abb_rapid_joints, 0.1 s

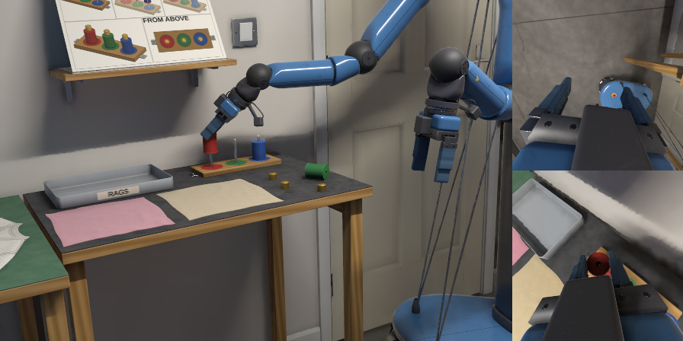R joints -7 37 55 -26 -53 39, 785 -212 120, 65 -28 -71, -40 -92 0, 41. L joints 32 -1 120 5 -110 -30, 394 390 113, 17 0 -99, 0 -100 0, 94. Torso joints 713. Base. Camera 1010 1593 474, -19 -95 -25, -98 21 -5
T_ROB_R: MoveAbsJ [-6.8,36.6,54.6,-26.5,-53.4,39.3], vmax, fine, tool0;
T_ROB_R: g_MoveTo 40.7;
T_ROB_L: MoveAbsJ [32.2,-1.2,119.7,5.4,-110.2,-29.8], vmax, fine, tool0;
T_ROB_L: g_MoveTo 94.0;
Set_torso [713.3];
Set_base [0.0,0.0,0.0];

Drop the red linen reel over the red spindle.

T_ROB_R: MoveAbsJ [-6.8,37.3,49.5,-28.1,-49.4,41.8], vmax, fine, tool0;
T_ROB_R: g_MoveTo 31.1;
